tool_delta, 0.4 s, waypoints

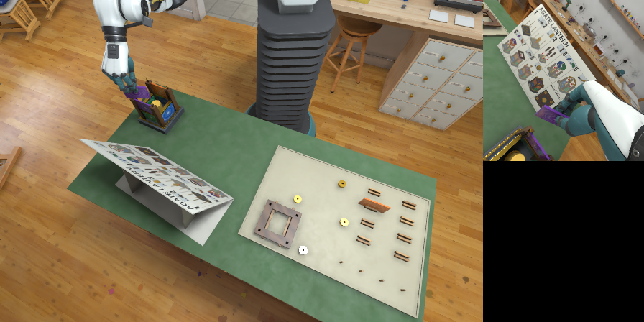R -377 559 580, -2 100 -5, -8 -5 -100, 0, tips 14 38 124, 24 53 126, 6 54 124, -10 43 56, -22 42 50. Base. Camera 823, -3 88 47, 100 4 0

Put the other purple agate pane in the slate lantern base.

R519492497496503443499t501512496i499494497m499493496r500500500l501499500 B500500500
